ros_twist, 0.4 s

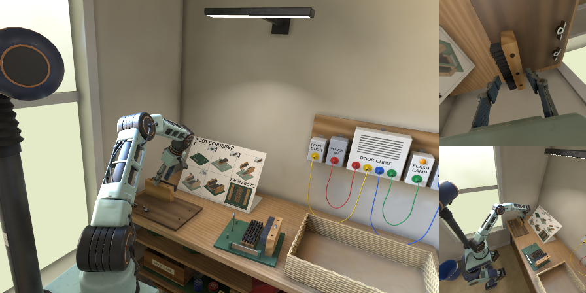R 639 256 887, 5 44 -90, -99 13 1, 66. Base. Camera -382 -436 1481, 88 35 -32, 39 -92 8

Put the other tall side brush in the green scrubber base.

twist: {linear: {x: 0.000, y: -0.001, z: -0.060}, angular: {x: 0.00, y: 0.00, z: 0.00}}
gripper: {position: 0.066}
cmd_vel: {linear: {x: 0.000, y: 0.000}, angular: {z: 0.000}}
